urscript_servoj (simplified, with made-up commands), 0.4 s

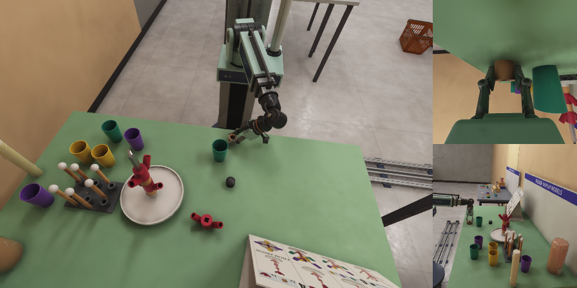R joints -18 82 21 20 -41 -97 109, 521 -6 22, 0 -69 -72, 100 -1 0, 36. Torso joints 668. Base. Camera 1118 -15 815, -57 -6 -82, -13 99 2
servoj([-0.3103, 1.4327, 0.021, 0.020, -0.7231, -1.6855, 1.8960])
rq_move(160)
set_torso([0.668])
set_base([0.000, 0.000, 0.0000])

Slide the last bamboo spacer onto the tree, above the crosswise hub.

servoj([-0.3101, 1.4625, 0.020, 0.019, -0.7254, -1.7076, 1.8762])
rq_move(255)
